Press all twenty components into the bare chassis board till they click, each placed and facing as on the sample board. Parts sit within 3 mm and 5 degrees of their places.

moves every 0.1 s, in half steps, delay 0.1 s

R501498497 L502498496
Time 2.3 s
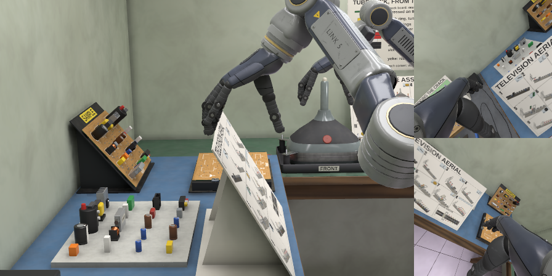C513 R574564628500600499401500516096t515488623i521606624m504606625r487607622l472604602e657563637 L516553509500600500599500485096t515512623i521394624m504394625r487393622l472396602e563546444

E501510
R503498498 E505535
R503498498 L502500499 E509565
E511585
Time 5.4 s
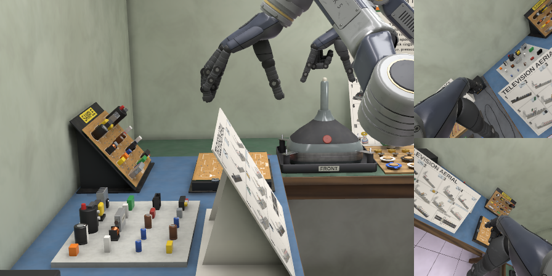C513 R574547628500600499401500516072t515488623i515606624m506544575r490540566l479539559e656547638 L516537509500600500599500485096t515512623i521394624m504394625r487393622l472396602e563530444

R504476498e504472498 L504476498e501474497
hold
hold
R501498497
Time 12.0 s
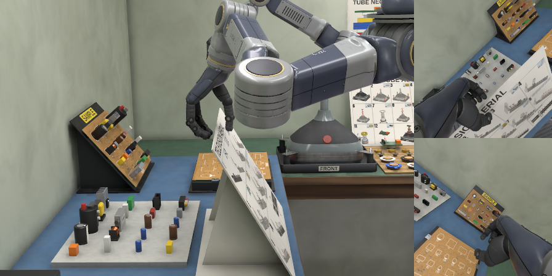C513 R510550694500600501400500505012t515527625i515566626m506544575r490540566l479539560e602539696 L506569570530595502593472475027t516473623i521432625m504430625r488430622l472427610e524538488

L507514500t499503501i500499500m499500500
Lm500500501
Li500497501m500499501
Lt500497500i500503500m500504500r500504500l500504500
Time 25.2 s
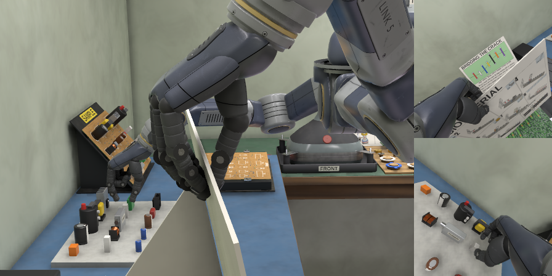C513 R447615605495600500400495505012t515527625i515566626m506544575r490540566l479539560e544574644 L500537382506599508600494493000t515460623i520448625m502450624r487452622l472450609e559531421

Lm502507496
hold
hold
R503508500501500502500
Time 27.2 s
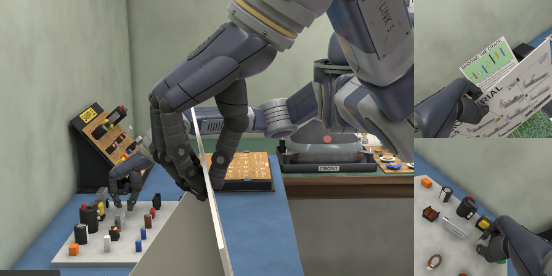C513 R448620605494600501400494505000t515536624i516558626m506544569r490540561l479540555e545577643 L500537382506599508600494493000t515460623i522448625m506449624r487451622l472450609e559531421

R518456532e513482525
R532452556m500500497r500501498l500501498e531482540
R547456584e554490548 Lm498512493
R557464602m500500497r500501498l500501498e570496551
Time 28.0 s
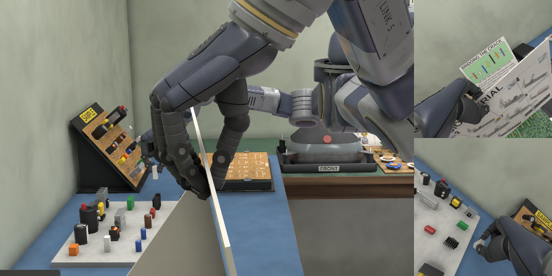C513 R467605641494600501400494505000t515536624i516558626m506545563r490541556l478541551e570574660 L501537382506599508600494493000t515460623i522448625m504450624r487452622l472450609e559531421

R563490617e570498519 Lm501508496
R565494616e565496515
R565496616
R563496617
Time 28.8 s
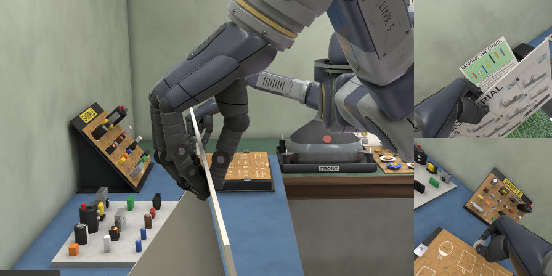C513 R495604691494600500400494506000t515536624i516558626m506545563r490543556l478541551e594572664 L501537382506599508600494493000t515460623i522448625m503450624r487452622l472450609e559531421

R563510612e505486507
R558512606e496482508
R552516593502500499500e487480509
R545516581e481480508
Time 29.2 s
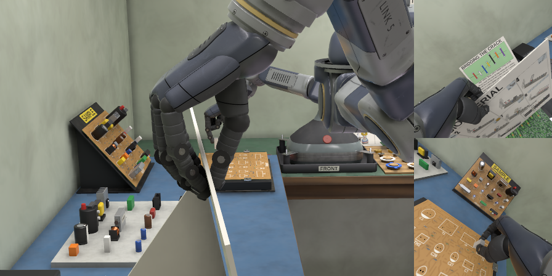C513 R508607715494600500400494506000t515536624i516558626m506545563r490543556l478541551e593568666 L501537382506599508600494493000t515460623i522448625m503450624r487452622l472450609e559531421

R536520565e479486505
R529522548e480488507
R517524527
R509522513
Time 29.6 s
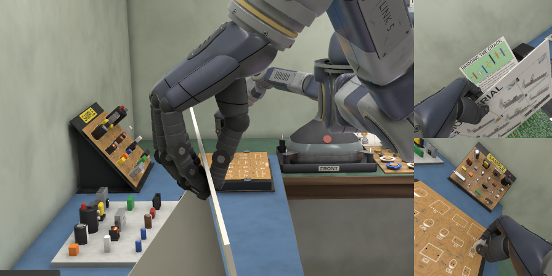C513 R514612725495600500400495505000t515536624i516558626m506545563r490543556l478541551e589566667 L501537382506599508600494493000t515460623i522448625m503450624r487452622l472450609e559531421

R503512505
Lt501467482i497523487m502509494r502505497
hold
R502500499
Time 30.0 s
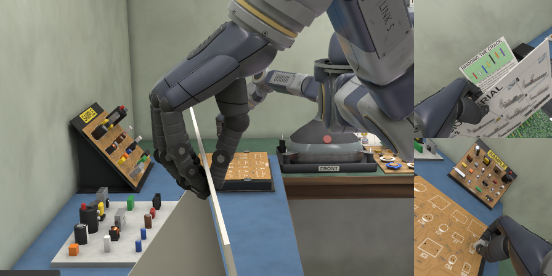C513 R514613726495600501400495505000t515536624i516558626m506545563r490543556l478541551e589566666 L501537382506599508600494493000t516460623i521448625m506450624r488452621l472450609e559531421

Lm499512493r500504498
R504504499498504504500
R507506500497508507500
R506506501498506504500 Lm501509495r501505498
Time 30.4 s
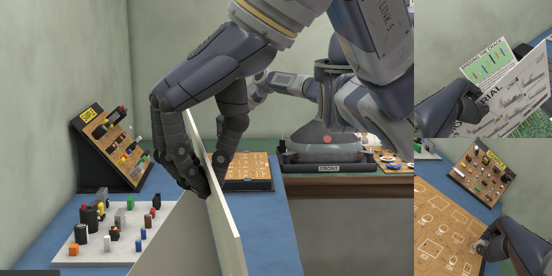C513 R514614726492600500401492508000t515536624i516558626m506545563r490543556l478541551e590568666 L500537382506599508600494493000t515460623i521448625m503450623r487452621l472450609e559531421

hold
R500504500t504517494
R503506500
R503508500 Lm500510494r501504498
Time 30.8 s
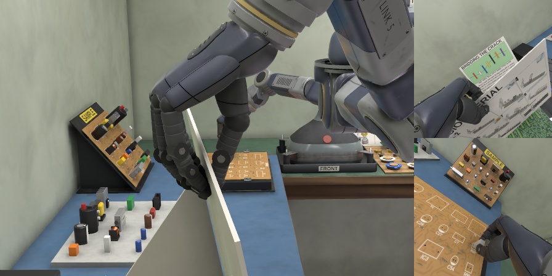C513 R514615726492600500401492509000t516536625i516558626m506545563r490543556l478541551e590569666 L500537382506599508600494493000t515460623i521448625m505450624r487452622l472450609e559531421

R503506500
hold
R503506500 Lm499512493
hold
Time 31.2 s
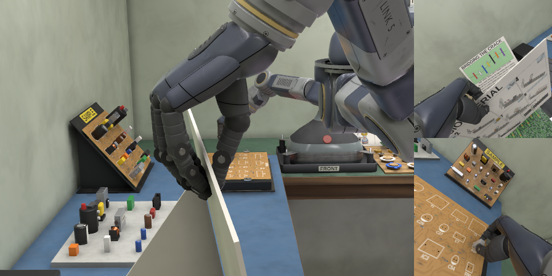C513 R514616726492600500401492509000t516537624i516558626m506545563r490543556l478541551e590569666 L501537382506599508600495493000t515460623i521448625m505450624r488452622l472450609e559531421

Lm500511494
Rt502516494 Lm502508496
R503504500500492500500 Lm503506497
R502504499500484500500
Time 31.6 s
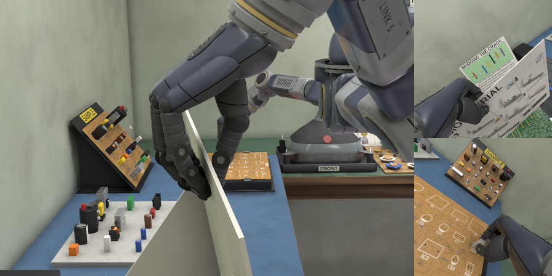C513 R514615726492600500401492507000t516537624i516558626m506545563r490543556l478541551e589569666 L501537382506599508600494493000t515460623i521448625m504450624r488452622l472450609e559531421

Lm501510494
R503504500
hold
Lm498513492
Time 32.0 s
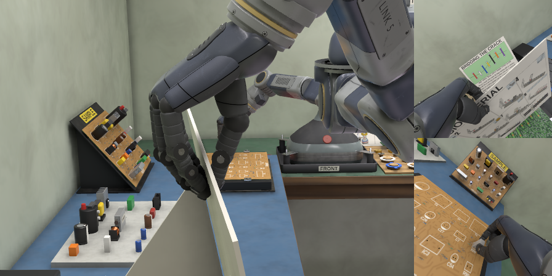C513 R514616726492600500400492503000t516537624i516558626m506545563r490543556l478541551e588567666 L500537382506599508600494493000t516461623i521448625m508450624r488453622l472450609e559531421

hold
hold
R503510500 Lm500510494
R503516500t501516495
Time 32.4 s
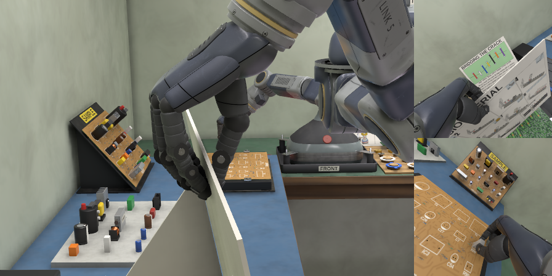C513 R514616726492600500400492503000t516537624i516558626m506545563r490543556l478541551e588567666 L501537382506599508600494493000t515460623i521448625m504450624r488453622l472450609e559531421

R503520500 Lm501509495
R503524500
R503528500
R503528500
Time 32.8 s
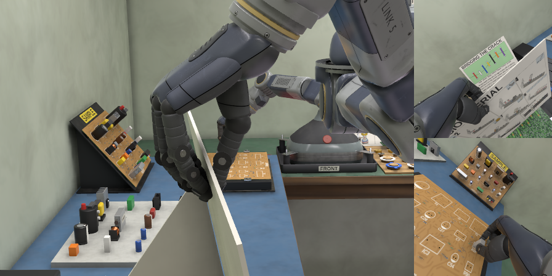C513 R514616726491600500400491503000t516537624i516558625m506545563r490543556l478541551e587568666 L501538381506599509600495493000t515460623i521448625m505450624r488452622l472450609e559531421

hold
hold
R501516502498498497500
R502506499
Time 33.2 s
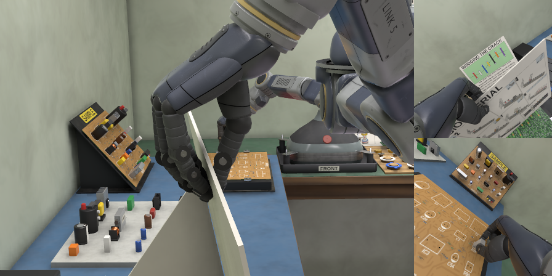C513 R514616726491600500400491502000t516537624i516558626m506545563r490543556l478541551e587567666 L501538382506599509600495493000t515460623i521448625m505450624r488452622l472450609e559531421

R500502500
R503498500
R502494499 Lm500510493
R502494499t501517494
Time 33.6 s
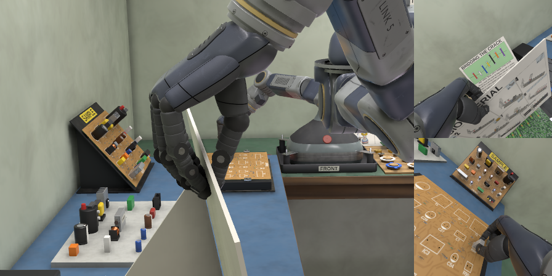C513 R514616726492600499400492502000t516536625i516558626m506545563r490543556l478541551e587567666 L500537382506599508600494493000t515460623i521448625m504450624r488452622l472450609e559531421

Lm501509495
Li498524486m502506497
hold
Lm502508495
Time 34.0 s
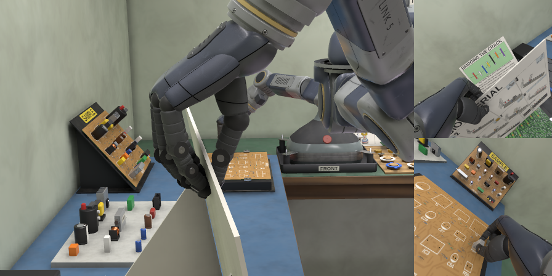C513 R514616726492600499400492502000t516536625i516558626m506545563r490543556l478541551e587567666 L501537382506599508600494493000t515460623i521448625m503450624r488452622l472450609e559531421

Rt501513496i502488496
R503496500t500505499i501496499
R503498500t500499500i500501500 Lm500510494
R502500499t500498500i500502500
